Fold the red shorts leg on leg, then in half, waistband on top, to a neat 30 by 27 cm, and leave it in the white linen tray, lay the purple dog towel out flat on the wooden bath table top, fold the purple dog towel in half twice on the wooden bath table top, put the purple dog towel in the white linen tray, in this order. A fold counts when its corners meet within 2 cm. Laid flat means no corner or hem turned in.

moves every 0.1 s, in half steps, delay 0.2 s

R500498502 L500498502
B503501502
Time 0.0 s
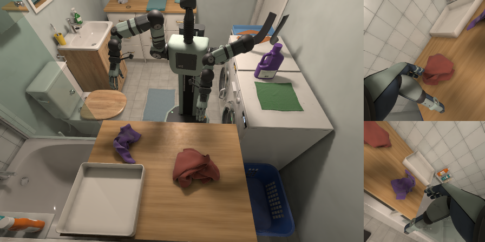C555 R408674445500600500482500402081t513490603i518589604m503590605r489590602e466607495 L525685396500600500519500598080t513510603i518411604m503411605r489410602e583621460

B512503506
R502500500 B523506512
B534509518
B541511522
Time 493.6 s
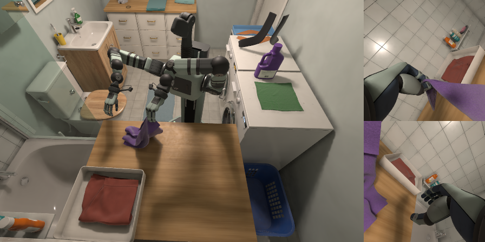C555 R399699409492594467476466409044t513511604i517568605m504568605r489568602e388669510 L464668373482590461539543582000t514466605i518457606m502458605r489462602e547624417

R504496502 L511490502
hold
L504498502498498501500
hold
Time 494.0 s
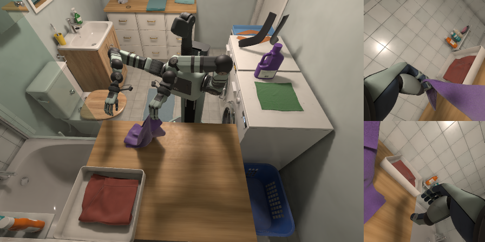C555 R400698409492594466478465409044t513511604i517568605m504568605r489568602e388670511 L466665373482590461539543582000t514466605i518457606m502458605r489462602e549623418

hold
hold
hold
hold
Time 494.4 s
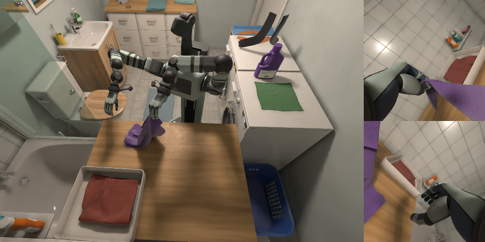C555 R400698409492594466478465409044t513511604i517568605m504568605r489568602e388670511 L466666373482590460538544582000t514466605i518457606m502458605r489462602e549623418

hold
hold
hold
hold
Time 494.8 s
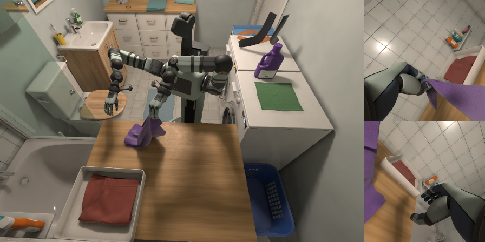C555 R400698409492594466478465409044t513511604i517568605m504568605r489568602e388670511 L466666373482590460538544582000t514466605i518457606m502458605r489462602e549623418

hold
hold
hold
hold
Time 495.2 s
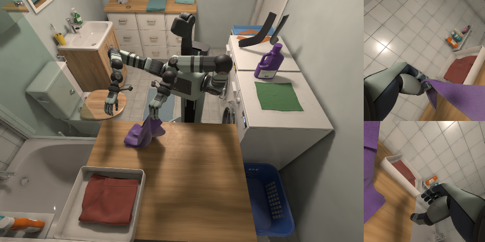C555 R400698409492594466478465409044t513511604i517568605m504568605r489568602e388670511 L466666373482590460538544582000t514466605i518457606m502458605r489462602e549623418

hold
hold
hold
hold
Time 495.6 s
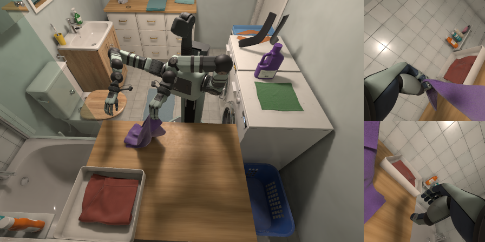C555 R400698409492594466478465409044t513511604i517568605m504568605r489568602e388670511 L466666373482590460538544582000t514466605i518457606m502458605r489462602e549623418

hold
R503494500 L503494500
R503484500e499486498 L503484500e499486498
R504470502e499472498 L504472502e500472497
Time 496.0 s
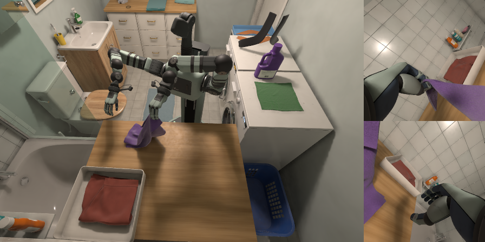C555 R400698409492594466478465409044t513511604i517568605m504568605r489568602e388670511 L466665373482590460538544582000t514466605i518457606m502458605r489462602e549623418

R502460503e500464500 L504462502e500462497
R502454503e500458500 L504454502e500460500
R503448500e500454497 L504448502e500458503
R503452500e500456497 L501452502e500460500
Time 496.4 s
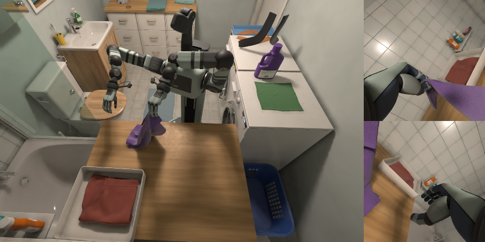C555 R400690409492594466478465409044t513511604i517568605m504568605r489568602e388662511 L466657373482590460538544582000t514466605i518457606m502458605r489462602e549615418

R503460500e499460498 L503458500e499462498
R503460500e499460498 L503460500e499462498
R503458500e499460498 L504458502e500460500
R504456502e499458498 L504456502e500460500
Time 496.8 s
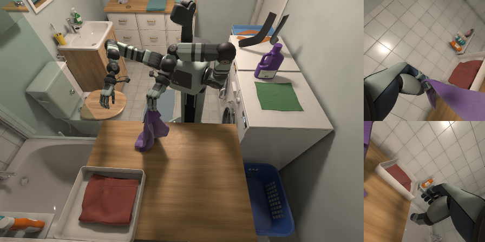C555 R400680409492594466478465409044t513511604i517568605m504568605r489568602e388653511 L466647373482590460538544582000t514466605i518457606m502458605r489462602e549606419

R504458502e500460500 L504460502e499462498
R504462502e499462498 L504462502e499462496
R503458500e499460498 L503458500e499460498
R503458500e500460500 L503458500e499460498
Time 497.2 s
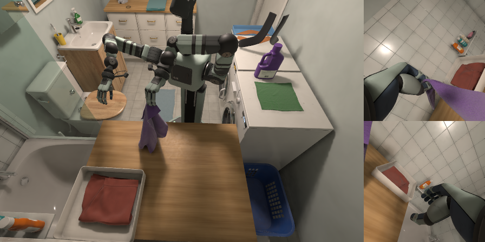C555 R400671409492594466478465409044t513511604i517568605m504568605r489568602e388644511 L466639373482590460538544582000t514466605i518457606m502458605r489462602e549598419

R504460502e500460500 L504460502e499462498
R504458502e500460500 L504458502e499462498
R503458500e499462498 L504460502e499462498
R503458500e499462498 L504460502e499462498
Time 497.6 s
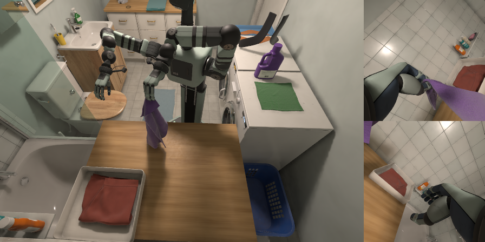C555 R400663409492594466478465409044t513511604i517568605m504568605r489568602e388635511 L466630373482590460538544582000t514466605i518457606m502458605r489462602e549589419

R502460503e500462500 L503460500e499462498
R504462502e500460500 L503460500e499462498
R503466500e499464498 L504466502e498462497
R503474500e497470500 L504476502e498468494
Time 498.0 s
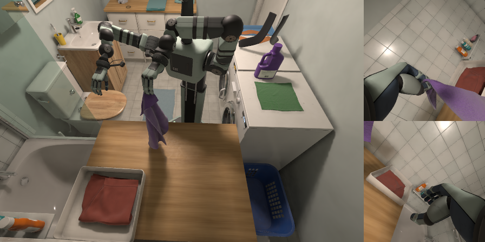C555 R400654409492594466478465409044t513511604i517568605m504568605r489568602e388626511 L466621373482590460538544582000t514466605i518457606m502458605r489462602e549580419

R504488502 Le498482494
hold
hold
hold
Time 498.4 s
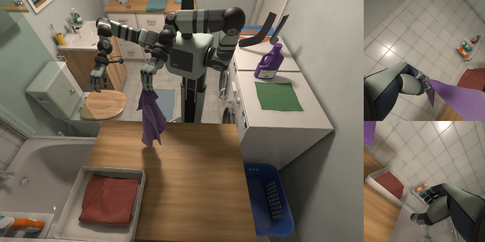C555 R400651409492594466478465409044t513511604i517568605m504568605r489568602e388622511 L466618373482590460538544582000t514466605i518457606m502458605r489462602e549575418

hold
hold
L504496502 B499502500
B493508500
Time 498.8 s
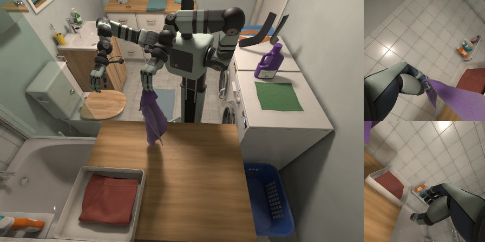C555 R400651409492594466478465409044t513511604i517568605m504568605r489568602e388622511 L466618373482590460538544582000t514466605i518457606m502458605r489462602e549576418

B485517500
B482521500
B487516500
B495506504
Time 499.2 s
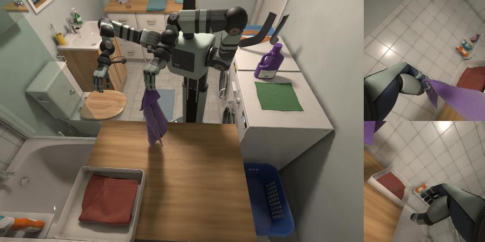C555 R404652410492594467478466409044t513511604i517568605m504568605r489568602e392622512 L471619375483590460538543582000t514466605i518457606m502458605r489462602e554575419

B500500516
B501499532
B501499547
B500499558
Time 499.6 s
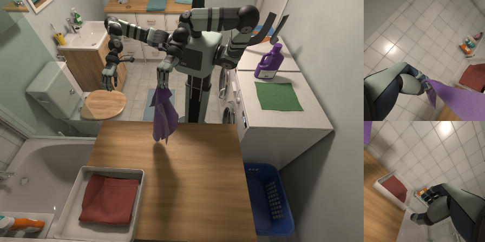C555 R413651406494594466482465408044t513511604i517568605m504568605r489568602e397622507 L481618374484590459534544583000t514466605i518457606m502458605r489462602e562576422

B500500562
R517490506 B500501559
B500501551
B499500537
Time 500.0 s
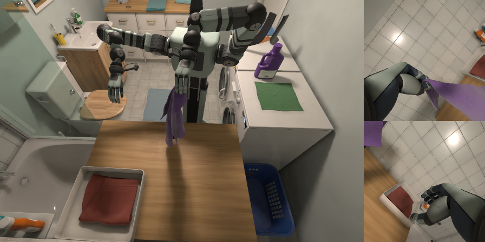C555 R429651389499594465497465406044t513511604i517568605m504568605r489568602e396622489 L502618368491590457520544588000t514466605i518457606m502458605r489462602e572575428

B500500519
hold
hold
hold
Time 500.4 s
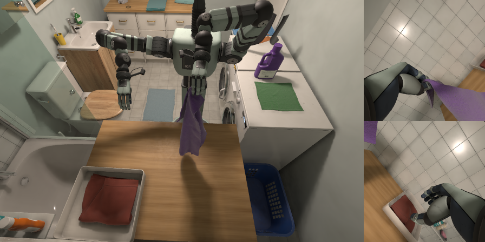C555 R439651381502594466506466406044t513511604i517568605m504568605r489568602e397622475 L513618367495590457512544589000t514466605i518457606m502458605r489462602e579575434

hold
hold
hold
hold
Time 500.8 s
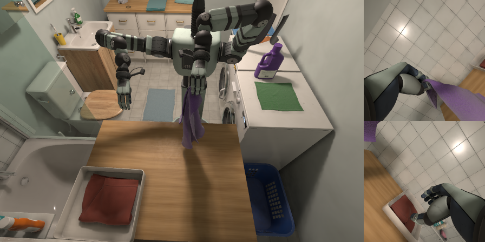C555 R439651381502594465506465406044t513511604i517568605m504568605r489568602e397622475 L513618367495590457512544589000t514466605i518457606m502458605r489462602e579575434

hold
hold
hold
hold
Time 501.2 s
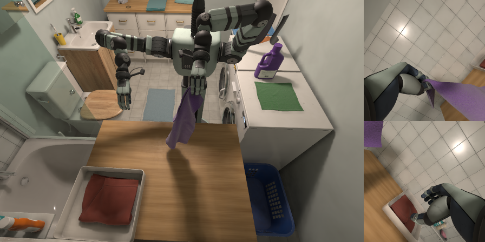C555 R439651381502594466506465406044t513511604i517568605m504568605r489568602e397622475 L513618367495590457512544589000t514466605i518457606m502458605r489462602e579575434

E503499
E518496
E538491
E548488
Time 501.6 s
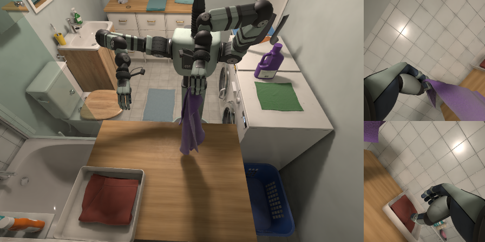C555 R439651381502594466506465406044t513511604i517568605m504568605r489568602e397622475 L513618367495590457512544589000t514466605i518457606m502458605r489462602e579575434

E539490
hold
hold
hold
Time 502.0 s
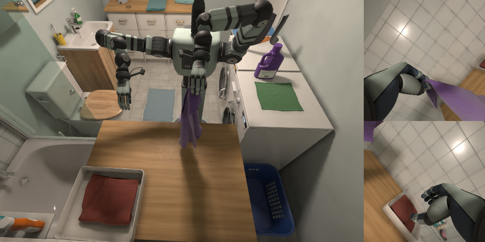C555 R439651381502594466506465406044t513511604i517568605m504568605r489568602e397622475 L513618367495590457512544589000t514466605i518457606m502458605r489462602e579575434

hold
hold
hold
hold
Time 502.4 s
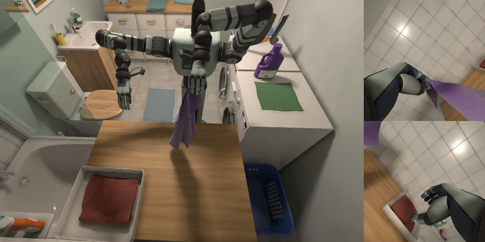C555 R439651381502594466506465406044t513511604i517568605m504568605r489568602e397622475 L513618367495590457512544589000t514466605i518457606m502458605r489462602e579575434

hold
hold
hold
hold
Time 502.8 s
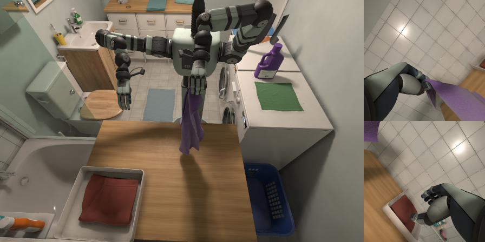C555 R439651381502594466506465406044t513511604i517568605m504568605r489568602e397622475 L513618367495590457512544589000t514466605i518457606m502458605r489462602e579575434

hold
hold
hold
hold
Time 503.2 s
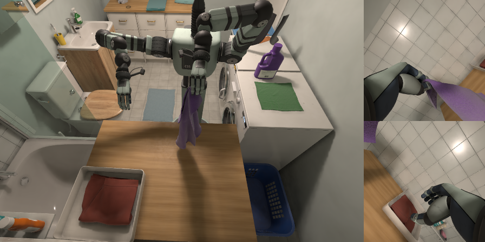C555 R439651381502594466506465406044t513511604i517568605m504568605r489568602e397622475 L513618367495590457512544589000t514466605i518457606m502458605r489462602e579575434

hold
hold
hold
hold
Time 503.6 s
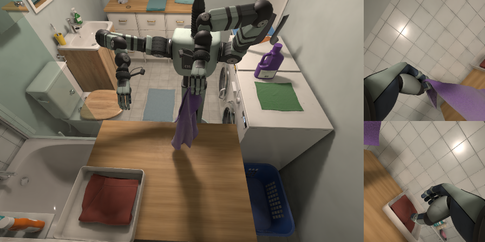C555 R439651381502594466506465406044t513511604i517568605m504568605r489568602e397622475 L513618367495590457512544589000t514466605i518457606m502458605r489462602e579575434

hold
hold
hold
hold
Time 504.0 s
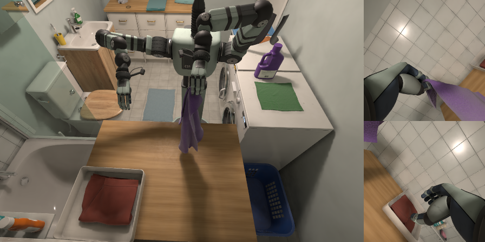C555 R439651381502594466506465406044t513511604i517568605m504568605r489568602e397622475 L513618367495590457512544589000t514466605i518457606m502458605r489462602e579575434

hold
hold
hold
hold
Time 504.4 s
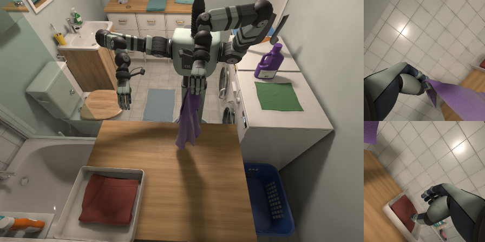C555 R439651381502594466506465406044t513511604i517568605m504568605r489568602e397622475 L513618367495590457512544589000t514466605i518457606m502458605r489462602e579575434

hold
hold
hold
hold
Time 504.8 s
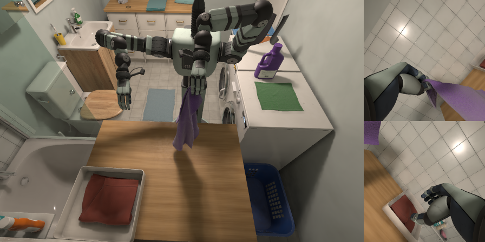C555 R439651381502594466506465406044t513511604i517568605m504568605r489568602e397622475 L513618367495590457512544589000t514466605i518457606m502458605r489462602e579575434

hold
hold
hold
hold
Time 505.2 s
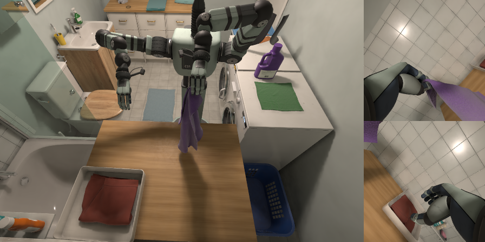C555 R439651381502594466506465406044t513511604i517568605m504568605r489568602e397622475 L513618367495590457512544589000t514466605i518457606m502458605r489462602e579575434

hold
hold
hold
hold
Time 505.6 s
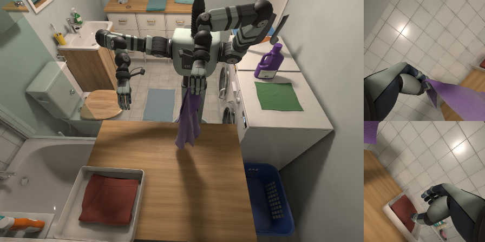C555 R439651381502594466506465406044t513511604i517568605m504568605r489568602e397622475 L513618367495590457512544589000t514466605i518457606m502458605r489462602e579575434

hold
hold
hold
hold
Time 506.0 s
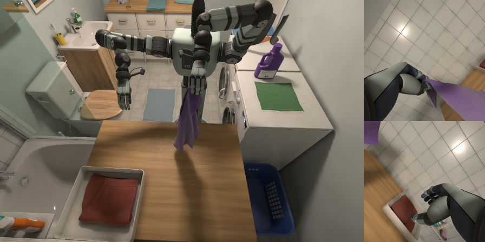C555 R439651381502594466506465406044t513511604i517568605m504568605r489568602e397622475 L513618367495590457512544589000t514466605i518457606m502458605r489462602e579575434

hold
hold
hold
hold
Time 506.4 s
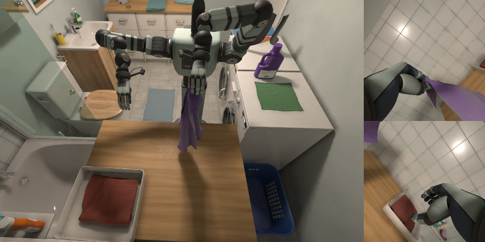C555 R439651381502594466506465406044t513511604i517568605m504568605r489568602e397622475 L513618367495590457512544589000t514466605i518457606m502458605r489462602e579575434

hold
hold
hold
hold
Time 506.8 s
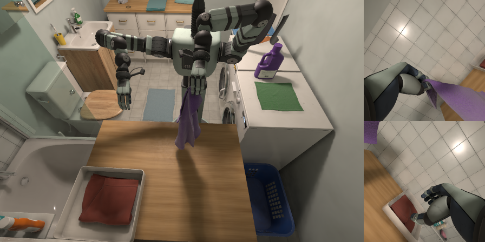C555 R439651381502594466506465406044t513511604i517568605m504568605r489568602e397622475 L513618367495590457512544589000t514466605i518457606m502458605r489462602e579575434

hold
hold
hold
hold
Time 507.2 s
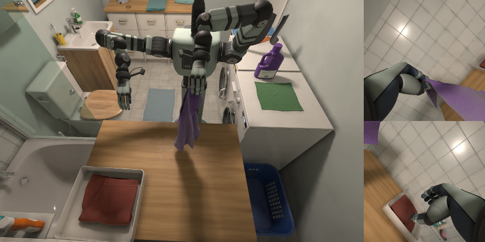C555 R439651381502594466506465406044t513511604i517568605m504568605r489568602e397622475 L513618367495590457512544589000t514466605i518457606m502458605r489462602e579575434

hold
hold
hold
hold
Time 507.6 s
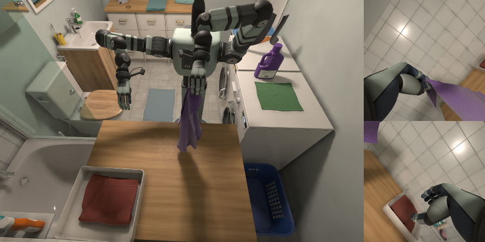C555 R439651381502594466506465406044t513511604i517568605m504568605r489568602e397622475 L513618367495590457512544589000t514466605i518457606m502458605r489462602e579575434

hold
hold
hold
hold
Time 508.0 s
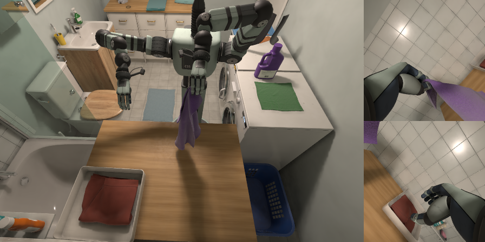C555 R439651381502594466506465406044t513511604i517568605m504568605r489568602e397622475 L513618367495590457512544589000t514466605i518457606m502458605r489462602e579575434

hold
hold
hold
hold
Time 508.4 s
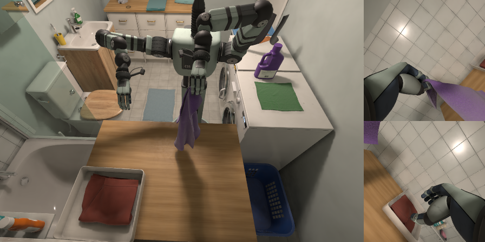C555 R439651381502594466506465406044t513511604i517568605m504568605r489568602e397622475 L513618367495590457512544589000t514466605i518457606m502458605r489462602e579575434

hold
hold
hold
hold
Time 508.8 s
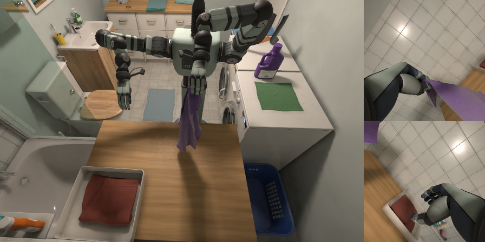C555 R439651381502594466506465406044t513511604i517568605m504568605r489568602e397622475 L513618367495590457512544589000t514466605i518457606m502458605r489462602e579575434

hold
hold
hold
hold
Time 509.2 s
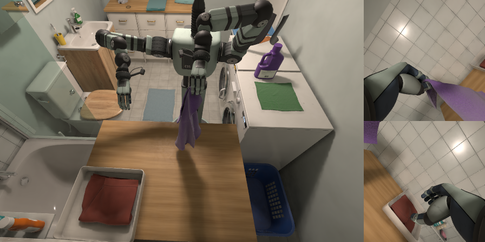C555 R439651381502594466506465406044t513511604i517568605m504568605r489568602e397622475 L513618367495590457512544589000t514466605i518457606m502458605r489462602e579575434

hold
hold
hold
hold
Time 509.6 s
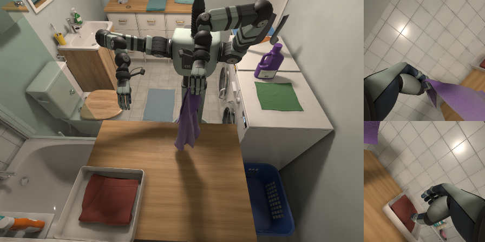C555 R439651381502594466506465406044t513511604i517568605m504568605r489568602e397622475 L513618367495590457512544589000t514466605i518457606m502458605r489462602e579575434

hold
hold
hold
hold
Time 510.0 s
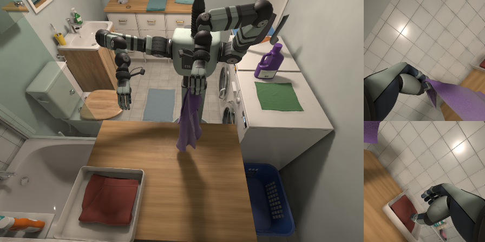C555 R439651381502594466506465406044t513511604i517568605m504568605r489568602e397622475 L513618367495590457512544589000t514466605i518457606m502458605r489462602e579575434

hold
hold
hold
hold
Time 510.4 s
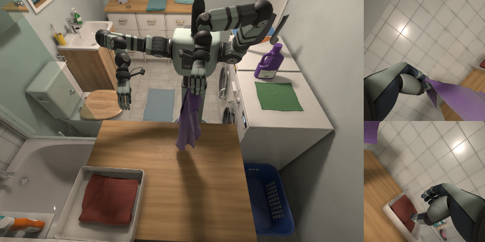C555 R439651381502594466506465406044t513511604i517568605m504568605r489568602e397622475 L513618367495590457512544589000t514466605i518457606m502458605r489462602e579575434

hold
hold
hold
hold
